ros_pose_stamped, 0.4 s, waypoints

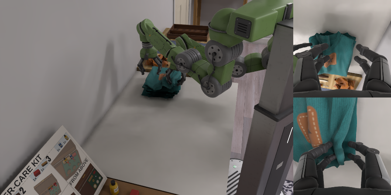R 475 128 80, 13 13 -98, -69 -70 -18, 38, tips 19 -32 146, 18 22 145, -18 22 145, -18 -22 145. L 541 247 166, -6 -4 -100, 69 72 -7, 70, tips 18 43 147, 18 -43 147, -18 -42 147, -18 43 146. Base. Camera -579 984 916, 70 -43 -57, -56 -83 -5
right_pose: {position: {x: 0.4748, y: 0.1277, z: 0.0804}, orientation: {x: -0.921, y: 0.379, z: -0.035, w: 0.083}}
right_gripper: {position: 0.0376}
right_thumb: {thumb_x: 0.0186, thumb_y: -0.0318, thumb_z: 0.1459}
right_index: {index_x: 0.0184, index_y: 0.0217, index_z: 0.1447}
right_middle: {middle_x: -0.0184, middle_y: 0.0219, middle_z: 0.1447}
right_ring: {ring_x: -0.0184, ring_y: -0.0223, ring_z: 0.1449}
left_pose: {position: {x: 0.5415, y: 0.2467, z: 0.1661}, orientation: {x: -0.375, y: -0.926, z: 0.030, w: 0.018}}
left_gripper: {position: 0.0698}
left_thumb: {thumb_x: 0.0184, thumb_y: 0.0430, thumb_z: 0.1465}
left_index: {index_x: 0.0184, index_y: -0.0428, index_z: 0.1468}
left_middle: {middle_x: -0.0184, middle_y: -0.0425, middle_z: 0.1465}
left_ring: {ring_x: -0.0184, ring_y: 0.0428, ring_z: 0.1464}
base: {forward: 0.0000, left: 0.0000, turn_left: 0.000}

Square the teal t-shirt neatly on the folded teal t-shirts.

right_pose: {position: {x: 0.4746, y: 0.1277, z: 0.0803}, orientation: {x: -0.921, y: 0.380, z: -0.032, w: 0.076}}
right_gripper: {position: 0.0169}
right_thumb: {thumb_x: 0.0181, thumb_y: -0.0212, thumb_z: 0.1459}
right_index: {index_x: 0.0184, index_y: 0.0124, index_z: 0.1452}
right_middle: {middle_x: -0.0184, middle_y: 0.0124, middle_z: 0.1446}
right_ring: {ring_x: -0.0184, ring_y: -0.0122, ring_z: 0.1448}
left_pose: {position: {x: 0.5418, y: 0.2468, z: 0.1662}, orientation: {x: -0.375, y: -0.926, z: 0.030, w: 0.018}}
left_gripper: {position: 0.0704}
left_thumb: {thumb_x: 0.0184, thumb_y: 0.0432, thumb_z: 0.1465}
left_index: {index_x: 0.0184, index_y: -0.0432, index_z: 0.1468}
left_middle: {middle_x: -0.0184, middle_y: -0.0428, middle_z: 0.1465}
left_ring: {ring_x: -0.0184, ring_y: 0.0432, ring_z: 0.1464}
base: {forward: -0.0001, left: 0.0000, turn_left: 0.000}
